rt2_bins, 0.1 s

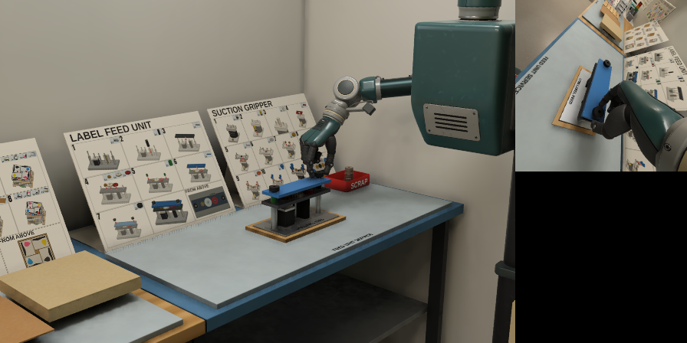R 544 -179 135, 1 0 -100, 18 98 0, 19, tips 15 23 124, 15 71 125, 7 43 74, -10 41 66, -21 39 58. Base. Camera -529 1175 597, 67 -70 -26, -72 -69 0

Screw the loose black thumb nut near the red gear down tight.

0 128 129 128 128 128 170 214 128 131 128 128 125 128 128 128 128 128 128 128 128 128 128 128 128 128
